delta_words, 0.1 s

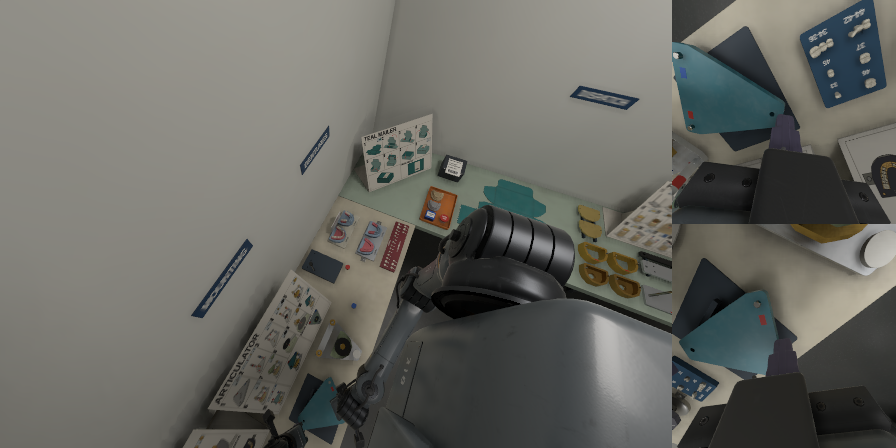R 26 959 -155, -9 99 -5, 87 10 47, 0. L -126 955 -241, 9 99 4, -88 10 -47, 0. Base. Camera 1018, 0 88 48, 100 0 0

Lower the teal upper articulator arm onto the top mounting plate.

R right 0 open 1 L left 10 down 2 near 3 tipaway 0 open 1 B500500500
